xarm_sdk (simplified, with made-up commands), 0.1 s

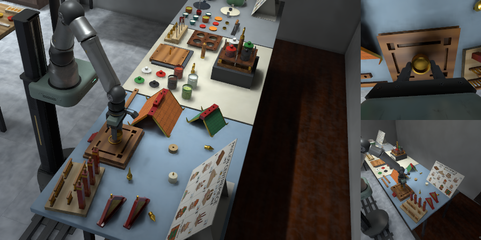R 445 -236 956, 0 0 -100, 3 -100 0, 49. Base. Camera 990 -1351 2149, -17 73 -66, 95 31 10
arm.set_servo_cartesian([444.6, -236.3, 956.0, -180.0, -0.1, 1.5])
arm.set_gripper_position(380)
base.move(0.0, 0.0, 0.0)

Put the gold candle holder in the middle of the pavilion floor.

arm.set_servo_cartesian([431.8, -234.4, 944.0, -179.9, 0.2, 1.5])
arm.set_gripper_position(303)
